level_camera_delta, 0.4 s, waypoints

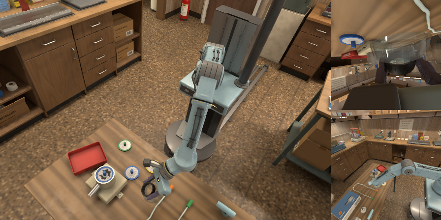R 1 815 370, -70 68 -20, 27 -1 -96, 53. Base. Camera 1706, 7 72 69, 100 -9 0

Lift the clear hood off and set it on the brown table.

R464517483489500541490 B500500500
